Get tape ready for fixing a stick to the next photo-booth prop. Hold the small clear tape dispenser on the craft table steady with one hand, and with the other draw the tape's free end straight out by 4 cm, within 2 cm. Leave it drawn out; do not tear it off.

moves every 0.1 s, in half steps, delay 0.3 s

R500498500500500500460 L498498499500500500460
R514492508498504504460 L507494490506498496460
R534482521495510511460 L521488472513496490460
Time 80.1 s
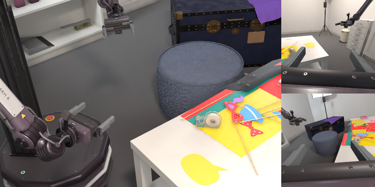C535 R451690497555507583583510445110e377609463 L463688629513507401401503487110e414606699

R555474530491518516500 L533480458519492486500
R571470537489522519460 L541474446524490484500
R578466542488524523467 L545470441528490481460
R581462544487524525500 L546472439529488482460
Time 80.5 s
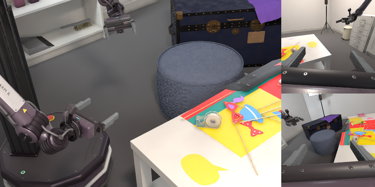C535 R457688501559512580579513440100e377606462 L467687625516513402401508485109e415604701

R580462543487524525500 L548472438529488482460
R580462543488526523500 L548468438529488482465
R580464541488526523500 L548468438529488482500
R579464540487524525500 L548470440530488480500
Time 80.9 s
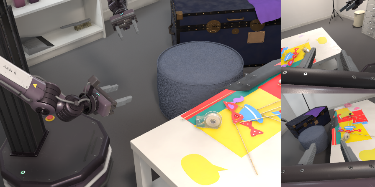C535 R475680510568530566564520425060e377598458 L477681611527530409405525480052e417598703

R578464542489524526500 L549468441530490480500
R578464542489526526500 L549468441529490482500
R578462542487526525500 L548468440528488481500
R578460542487526525500 L548466440528488481500
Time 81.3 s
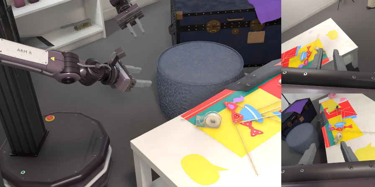C535 R493672520572549549544523413060e382599458 L488674597540545420412544480025e421598702

R577462539487524525500 L549466442530488480500e555528454
R576462541487524525500 L549466441530488480500e579508447
R576462541487526525500 L549466441529488482500e590496438
R574460540487526525500 L549466442529488482500e586492430
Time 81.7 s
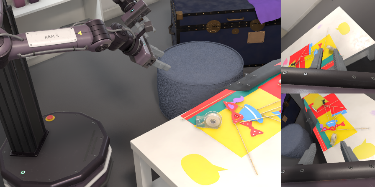C535 R511664529569566530521521405060e397610464 L500666583554554435421560484025e428605695

R571460541487524525500 L544464443529488482500e581492422
R569460543487524525500 L544464443528488481500e578484414
R563462540488522523500 L541466446527490483500e573474412
R558466538489520519500 L538468451524490484500e562470416
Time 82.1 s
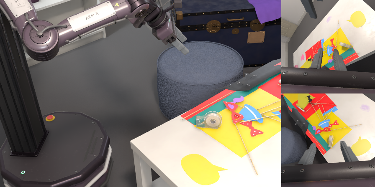C535 R529656538559580511499514401060e423615482 L511659570567558453432573493025e446605682

R548472531490518518500 L531472459522492485500e548474425
R537474525492514514500 L523476466517494490500e532480435
R522482516496510509500 L514484478509496493500
R506492507 L504492491503498497500
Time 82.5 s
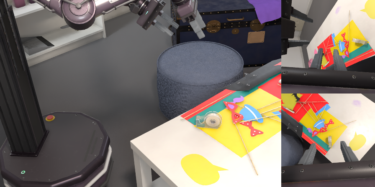C535 R544649547545589495481504402060e447606506 L521652558577556470442582504025e462600663

R497498501
hold
hold
hold
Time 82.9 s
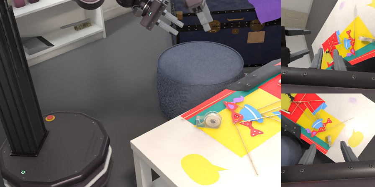C535 R548646550539592490475500403060e454596518 L524650555580554476446584508025e466597654

hold
R494498499
hold
hold
hold
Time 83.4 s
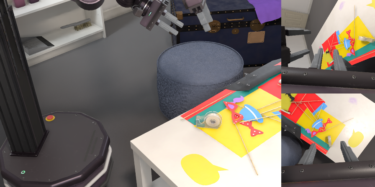C535 R548646550539591490475500403060e454596518 L524650555580554476446584508025e466597654

L497500501
R496504500e501506503 L497506501e502506496
R496512500e501514503 L498514499e502516496
R496520498e503520503 L498520499e500526496
R498526499e503524503 L500526500e501530498
R497532501e503530503 L500532500e501536498
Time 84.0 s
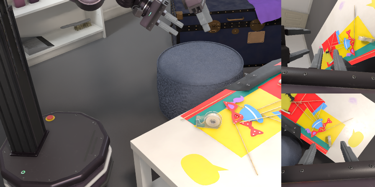C535 R548646550539591490475500403060e454597518 L523651555580555476446584508025e466597654

R497538501e501536503 L497538501e499542497
R496544498e500540500 L497544501e500542496
R496550498e500542500 L498550499e502540494
R496548500e502540501 L498546499e501542494
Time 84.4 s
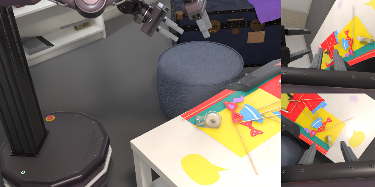C535 R548653550539591490475500403060e454603518 L524657555580555476446584508025e467604654

R496540500e501538503 L498540499e499544497
R498534499e501536503 L497536501e499542497
R497536501e503534503 L497538501e501540498
R496538500e503536503 L497540501e501542498
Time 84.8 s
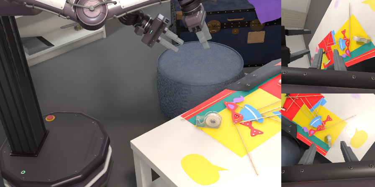C535 R548664550539591490475500403060e454613517 L524668554580555476446584508025e467613654

R497540501e501540503 L498540499e499544497
R498538499e501538503 L498536499e499542497
R496538500e501536503 L498538499e502540496
R496536500e502536501 L499538502e501540498
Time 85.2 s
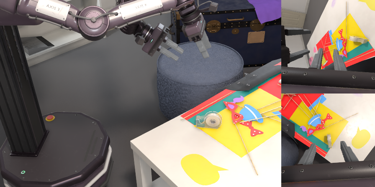C535 R547673550539591490475500403060e454622517 L523677555580555476446584508025e467622654

R498538499e501536503 L499540502e499542497
R498534499e501534503 L498534499e499540497
R496534500e501534503 L498534499e500538496
R496534500e502534501 L498534499e502538496
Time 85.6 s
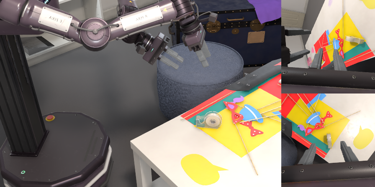C535 R547682550539591490475500403060e454631517 L523686555580555476446584508025e467631654

R498536499e504534502 L497536501e501542498
R498540499e503538503 L497540501e499546497
R497542501e501540503 L499542502e499546497
R497542501e501540503 L498542499e500544496
